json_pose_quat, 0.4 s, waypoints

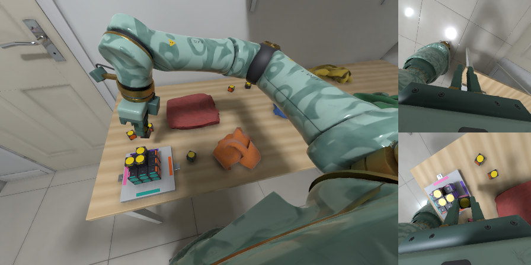R 498 -19 157, 13 21 -97, 85 -53 0, 26. L 373 311 182, -1 0 -100, 100 -8 -1, 12. Base. Head -30 52. Camera 203 -38 450, 53 -31 -79, -50 -87 0
{"right": {"position": [0.498, -0.019, 0.157], "rotation": [0.059, -0.868, -0.481, -0.107], "gripper": 0.026}, "left": {"position": [0.373, 0.311, 0.182], "rotation": [0.004, -0.735, -0.678, 0.003], "gripper": 0.012}, "base": [0.000, 0.000, 0.000], "head": [-0.522, 0.909]}

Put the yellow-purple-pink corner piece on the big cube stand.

{"right": {"gripper": 0.000}, "base": [-0.008, -0.050, 0.193]}
